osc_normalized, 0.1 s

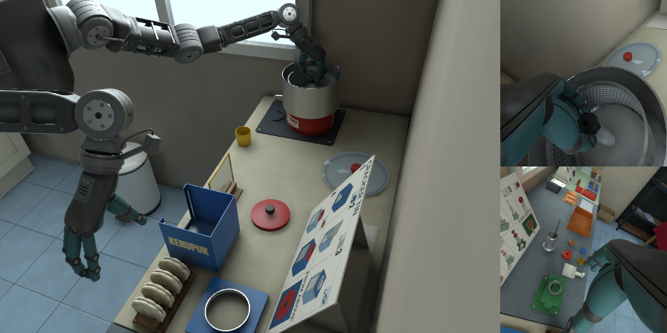R 629 29 395, 5 11 -99, 35 -93 -8, 96, tips 15 -12 123, 21 106 124, 4 106 125, -13 107 122. L 208 882 199, 1 0 -100, -94 -33 -1, 28, tips 16 -24 124, 24 -69 125, 6 -67 125, -10 -43 56. Camera 1111 -12 920, -62 41 -67, 60 79 -7

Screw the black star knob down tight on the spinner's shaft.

[0.000, 0.000, 0.000, 0.000, 0.000, 0.000, -1.00, 0.000, 0.000, 0.000, 0.000, 0.000, 0.000, 0.000, 0.000, 0.000, 0.000, 0.000, 0.000, 0.000, 0.000, 0.000, -0.002, 0.001, 0.071, 0.70, 0.000, 0.031, 0.012, 0.006, -0.019, 0.006, 0.000, -0.012, 0.006, 0.000, 0.000, 0.000]
